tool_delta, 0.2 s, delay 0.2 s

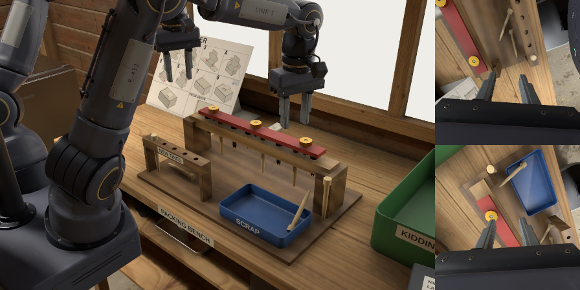R 156 414 852, 0 100 0, -92 0 -39, 40. L -112 366 1040, 0 100 0, -94 0 -35, 41. Base. Camera 1492, -2 48 88, 100 4 0

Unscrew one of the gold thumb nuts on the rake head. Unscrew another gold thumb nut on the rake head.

R493469518500500590500 L495445540501500595500 B500500500
